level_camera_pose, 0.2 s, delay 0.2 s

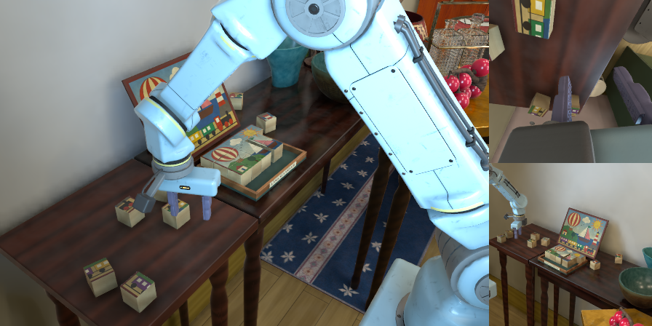R -114 503 580, 1 100 0, 99 0 -17, 48. Base. Camera 595, 1 57 82, 100 -1 0
R472626395501600500599500483048 B500500500

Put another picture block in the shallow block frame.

R457630372501600500586499450049
